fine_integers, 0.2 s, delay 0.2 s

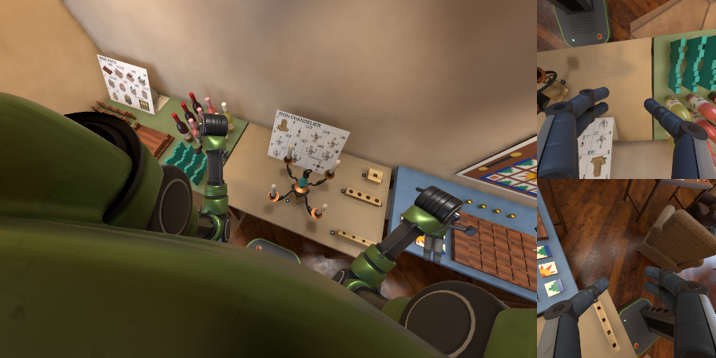R 329 -471 1184, -54 -48 -70, -84 37 40, 48, tips 0 -33 145, 12 32 147, -12 32 147. L 404 402 1147, -1 -3 -100, 20 98 -4, 48, tips 0 33 146, 12 -32 147, -12 -32 146. Base. Camera 89 23 1828, 39 16 -91, 38 -92 0
32883,-47063,118414,14257,-18572,692,4838,0,-3323,14528,1152,3209,14676,-1151,3243,14691,40408,40196,114660,-3205,-31139,565,4835,0,3332,14580,1151,-3186,14694,-1151,-3241,14631,0,0,0

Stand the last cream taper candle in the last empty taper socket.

done
